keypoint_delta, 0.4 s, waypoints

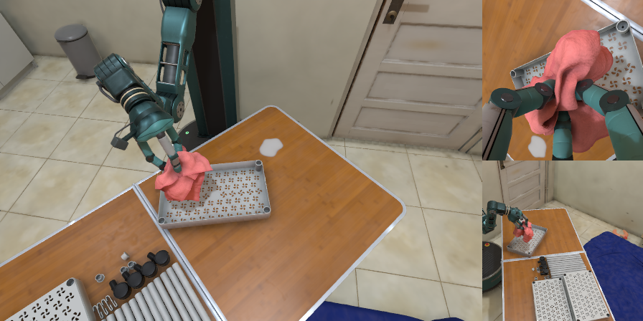R -174 506 357, 32 87 -37, -56 49 67, 5, tips 0 -11 153, 8 5 153, -10 6 153. Camera 1394, -2 81 59, 100 3 0

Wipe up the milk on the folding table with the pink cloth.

R581501532516502521517497510t500513493i484490489m515492491
